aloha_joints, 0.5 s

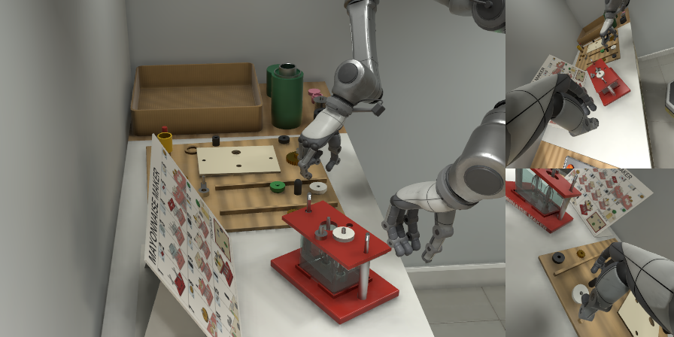R joints 19 97 -71 132 -4 -36 96, 430 -407 65, 2 0 -100, 100 7 2, 30, tips 14 18 122, 16 83 123, 7 47 80, -11 43 71. L joints 61 45 -39 98 94 -80 -29, 653 115 248, 0 0 -100, -6 100 0, 14, tips 16 -35 134, 25 -66 135, 6 -66 135, -11 -66 131. Torso joints 813. Base. Camera 1401 764 925, -49 -72 -49, -83 56 0
[1.059, 0.786, -0.685, 1.714, 1.641, -1.393, -0.509, 0.14, 0.016, -0.035, 0.134, 0.025, -0.066, 0.135, 0.006, -0.066, 0.135, -0.011, -0.066, 0.131, 0.324, 1.688, -1.246, 2.311, -0.062, -0.635, 1.682, 0.29, 0.014, 0.018, 0.122, 0.016, 0.083, 0.123, 0.007, 0.047, 0.080, -0.011, 0.043, 0.071, 0.813, 0.000, 0.000, 0.000]

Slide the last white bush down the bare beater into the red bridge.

[1.059, 0.787, -0.686, 1.715, 1.640, -1.393, -0.509, 0.14, 0.016, -0.036, 0.134, 0.025, -0.066, 0.135, 0.006, -0.066, 0.135, -0.011, -0.066, 0.131, 0.273, 1.669, -1.235, 2.258, -0.131, -0.600, 1.722, 0.29, 0.014, 0.019, 0.122, 0.016, 0.082, 0.123, 0.007, 0.047, 0.080, -0.011, 0.043, 0.071, 0.813, 0.000, 0.000, 0.000]
